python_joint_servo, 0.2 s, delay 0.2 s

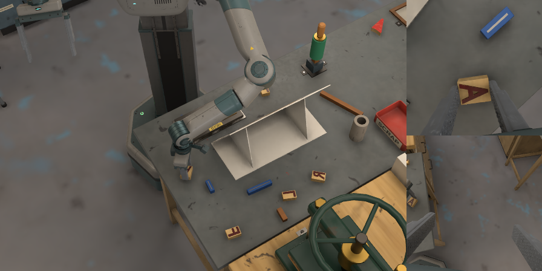R joints -8 129 34 135 -75 56 -124, 489 -278 1400, 52 9 -85, 17 -98 0, 128. L joints 68 24 -97 84 -109 73 -35, 617 115 877, 0 0 -100, 99 -15 0, 49. Torso joints 883. Base. Camera 1621 287 2682, -54 -5 -84, -2 100 -5
right.servo_j([-0.148, 2.251, 0.594, 2.362, -1.305, 0.979, -2.158])
right.gripper.move(0.128)
left.servo_j([1.193, 0.427, -1.685, 1.467, -1.901, 1.276, -0.606])
left.gripper.move(0.049)
torso.move(0.883)
base.move(0.000, 0.000, 0.000)

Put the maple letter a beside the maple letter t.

right.servo_j([-0.146, 2.252, 0.594, 2.361, -1.303, 0.980, -2.160])
left.servo_j([1.238, 0.447, -1.687, 1.525, -1.876, 1.303, -0.578])
left.gripper.move(0.039)
